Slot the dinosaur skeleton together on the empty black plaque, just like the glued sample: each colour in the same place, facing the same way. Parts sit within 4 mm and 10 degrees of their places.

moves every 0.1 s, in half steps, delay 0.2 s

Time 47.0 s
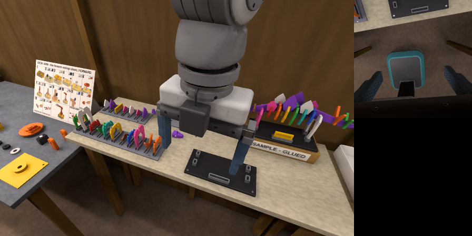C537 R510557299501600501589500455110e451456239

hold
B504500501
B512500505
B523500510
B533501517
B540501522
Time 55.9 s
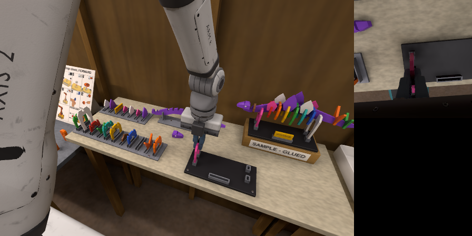C537 R518602345500600501593500462012e485470299

hold
hold
hold
hold
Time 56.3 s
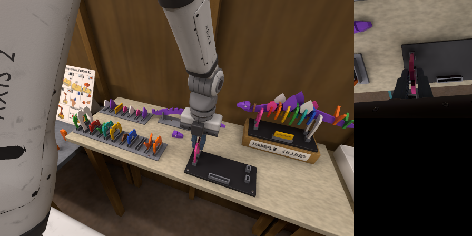C537 R518602345500600501593500462013e485470299

hold
hold
hold
hold
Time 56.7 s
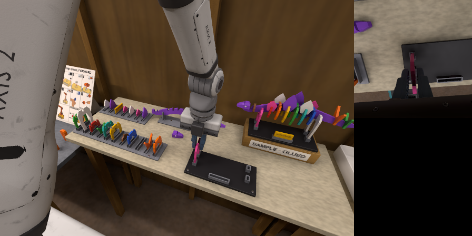C537 R518602345500600501593500462013e485470299

R500494500
R500468500
R497442501500500500509
R481428507
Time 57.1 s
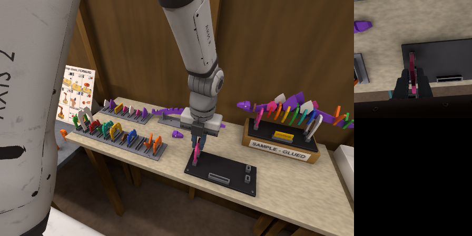C537 R518601345500600501593500462013e484469297

R461434516
R433456526
R412480534
R400494538
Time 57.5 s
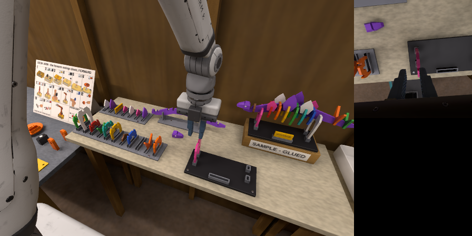C537 R512587348501600501593500462022e475464291

R397498539
R394498539
R394500539
R396500540
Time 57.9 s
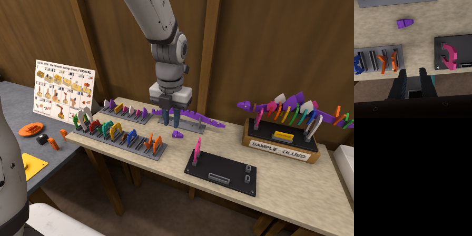C537 R491586356501600501593500462022e466463292

R396500540
R393500541
R393500541
R395498542
